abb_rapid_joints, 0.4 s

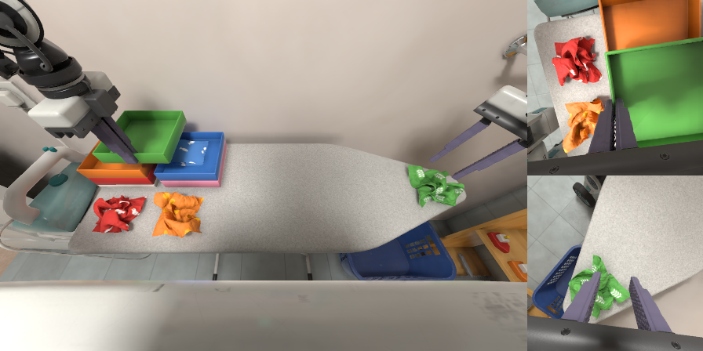R joints 122 80 -118 94 -75 91 68, 411 -452 1004, 0 17 -99, 82 57 10, 48. L joints 90 64 -77 109 -85 103 -44, 420 316 1025, 0 0 -100, 100 0 0, 3. Torso joints 385. Base. Head 0 55. Camera 142 0 1343, 57 0 -82, 0 -100 0
T_ROB_R: MoveAbsJ [122.4,80.2,-118.1,94.3,-75.0,91.2,68.3], vmax, fine, tool0;
T_ROB_R: g_MoveTo 48.0;
T_ROB_L: MoveAbsJ [90.4,64.0,-76.5,109.5,-85.2,103.2,-43.9], vmax, fine, tool0;
T_ROB_L: g_MoveTo 3.2;
Set_torso [384.5];
Set_base [0.0,0.0,0.0];
Set_head [0.0,54.9];

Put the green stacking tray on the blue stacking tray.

T_ROB_L: MoveAbsJ [90.2,58.1,-76.3,110.8,-84.9,102.9,-36.6], vmax, fine, tool0;
T_ROB_L: g_MoveTo 0.0;
Set_base [0.2,0.0,0.0];
